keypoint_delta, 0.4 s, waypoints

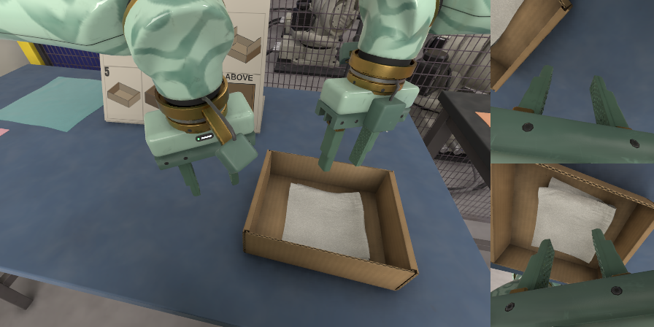R 149 255 272, -6 100 -8, 95 8 28, 46. L -44 257 230, 5 99 10, -95 8 -31, 46. Base. Head 12 44. Camera 376, 0 70 72, 100 0 0

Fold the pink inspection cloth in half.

R480501491506500493493500523 L454501519509500479495499509 B500500500
